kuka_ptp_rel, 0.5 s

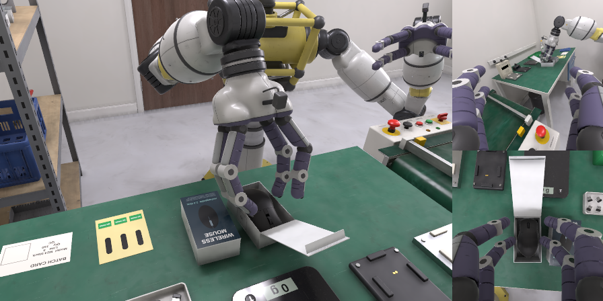R joints 96 9 -49 46 -123 93 -83, 1066 -171 890, 43 17 -89, 37 -93 0, 82, tips 29 -54 234, 29 54 235, -29 45 239, -29 -46 239. L joints 31 47 23 140 -102 71 -92, 617 381 1045, 81 -58 -7, -58 -78 -24, 202, tips 29 117 235, 29 -117 234, -29 -117 234, -29 117 234. Torso joints 312. Camera 1550 -309 1306, -84 9 -54, 9 100 3

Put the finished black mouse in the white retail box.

R: GRIP(105.4)
R: SET_thumb({thumb_x 0.0, thumb_y -8.0, thumb_z 0.0})
R: SET_index({index_x 0.0, index_y 9.3, index_z 0.1})
R: SET_middle({middle_x 0.0, middle_y 18.8, middle_z -3.6})
R: SET_ring({ring_x 0.0, ring_y -18.9, ring_z -3.6})
